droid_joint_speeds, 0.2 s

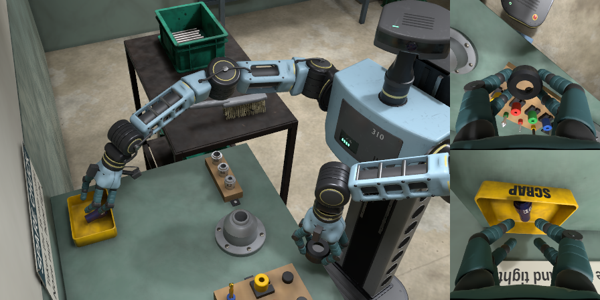R joints 102 29 -120 43 -78 51 114, 744 -337 73, 54 -8 -84, 15 99 0, 30, tips 18 -23 131, 19 23 131, -19 23 131, -19 -23 131. L joints 154 28 -141 118 -42 64 166, 392 136 136, 0 0 -100, -40 92 0, 37, tips 19 26 130, 19 -27 131, -19 -26 131, -19 26 131. Torso joints 648. Base. Camera 898 502 1025, -41 -59 -70, -82 57 0

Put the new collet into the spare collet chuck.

[0.54, 0.33, -0.13, 0.77, -0.03, 0.39, 0.31, 0.83, 0.000, 0.030, -0.005, 0.000, -0.044, -0.012, 0.000, -0.044, -0.012, 0.000, 0.048, -0.012, 0.00, 0.00, 0.00, 0.00, 0.00, 0.00, 0.00, 0.81, 0.000, 0.000, 0.000, 0.000, 0.000, 0.000, 0.000, 0.000, 0.000, 0.000, 0.000, 0.000, 0.001, 0.000, 0.000, 0.00]
